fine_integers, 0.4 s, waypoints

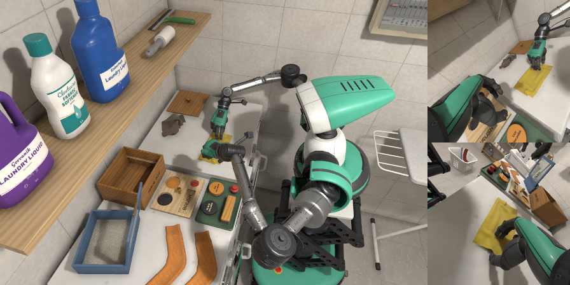R 517 -218 15, 1 3 -100, 6 100 3, 43, tips 15 18 124, 24 75 125, 6 76 125, -10 40 66, -21 39 60. L 461 94 182, 7 -24 -97, -86 49 -18, 36, tips 15 -22 124, 24 -72 125, 6 -72 126, -10 -40 66, -22 -39 59. Base. Camera 243 861 1043, 20 -69 -70, -96 -28 0
51708,-21754,1508,985,31286,402,4255,1492,1796,12410,2410,7516,12493,599,7586,12528,-978,4047,6605,-2125,3913,5961,46078,9446,18165,15160,-26542,3722,3562,1483,-2151,12402,2396,-7229,12510,629,-7197,12552,-1010,-3996,6566,-2168,-3877,5913,0,0,0

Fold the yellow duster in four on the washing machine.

51716,-21748,1171,977,31310,504,2203,1492,2296,12410,2409,6943,12492,597,6860,12528,-980,4051,6620,-2091,3926,5921,46140,9414,18163,15159,-26540,3715,3569,1489,-2114,12405,2385,-7201,12517,636,-7256,12546,-1015,-3987,6567,-2121,-3919,5884,0,1,0
